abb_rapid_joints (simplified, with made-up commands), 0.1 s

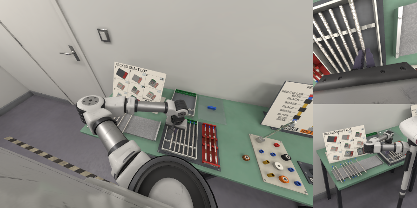R joints -67 91 104 135 99 80 112, 570 2 844, 0 1 -100, 1 100 1, 9. Torso joints 658. Base. Head 16 49. Camera 245 22 1447, 64 18 -75, 28 -96 0
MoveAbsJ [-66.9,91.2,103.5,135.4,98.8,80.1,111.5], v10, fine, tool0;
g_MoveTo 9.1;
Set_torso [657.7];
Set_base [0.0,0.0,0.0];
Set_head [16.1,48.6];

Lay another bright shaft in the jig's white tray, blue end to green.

MoveAbsJ [-66.7,90.5,105.3,135.0,100.5,79.3,111.4], v80, fine, tool0;
g_MoveTo 0.1;
Set_base [-0.2,0.0,0.0];
